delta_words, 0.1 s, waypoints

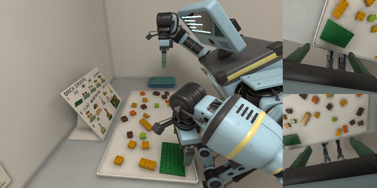R 115 209 819, 0 100 0, 12 0 99, 110. L 119 385 379, 5 97 23, -7 -23 97, 110. Base. Camera 531, -2 44 90, 100 5 0

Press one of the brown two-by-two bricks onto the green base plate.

R right 0 L up 1 away 14 tipnear 2 cw 3 B500500500
